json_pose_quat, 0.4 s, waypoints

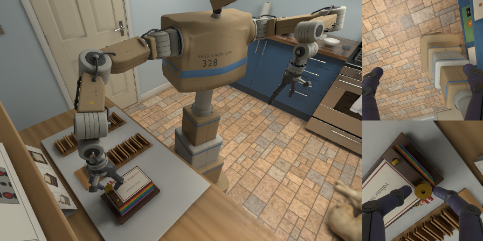R 325 -623 126, 0 0 -100, -47 -88 0, 33, tips 0 -25 146, 0 25 147. L 322 217 266, -3 -1 -100, 0 -100 1, 126, tips 0 72 146, 0 -71 147. Base. Camera 759 -580 786, -65 37 -67, 47 88 4
{"right": {"position": [0.325, -0.623, 0.126], "rotation": [0.000, 0.970, -0.243, -0.002], "gripper": 0.033, "thumb": [0.000, -0.025, 0.146], "index": [0.000, 0.025, 0.147]}, "left": {"position": [0.322, 0.217, 0.266], "rotation": [0.004, 1.000, 0.000, -0.014], "gripper": 0.126, "thumb": [0.000, 0.072, 0.146], "index": [0.000, -0.071, 0.147]}, "base": [0.000, 0.000, 0.000]}

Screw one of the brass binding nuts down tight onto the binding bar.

{"right": {"position": [0.325, -0.624, 0.126], "rotation": [0.000, 0.969, -0.247, -0.002], "gripper": 0.029, "thumb": [0.000, -0.020, 0.146], "index": [0.000, 0.022, 0.147]}, "left": {"position": [0.322, 0.218, 0.266]}}
